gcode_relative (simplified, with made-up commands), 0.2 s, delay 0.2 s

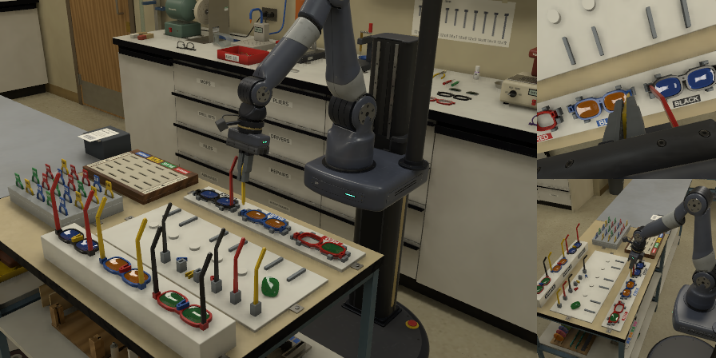R 453 -69 117, 21 0 -98, -2 -100 -1, 4. Base. Camera 1452 892 730, -69 -60 -41, -66 75 1

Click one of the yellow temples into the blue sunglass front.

G91 G1 X0.3 Y0.3 Z-5.3 A0.0 B0.0 C0.0 S0.0
